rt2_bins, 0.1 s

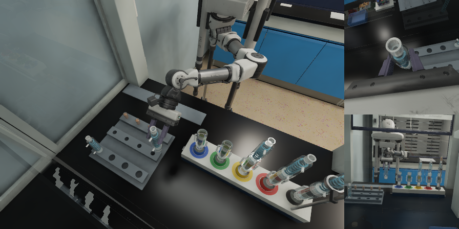R 967 44 306, 77 1 -64, 1 -100 0, 37. Base. Camera 1169 265 862, -47 -32 -82, -51 86 -4

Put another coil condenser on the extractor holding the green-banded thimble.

0 120 145 133 128 128 128 182 128 128 128
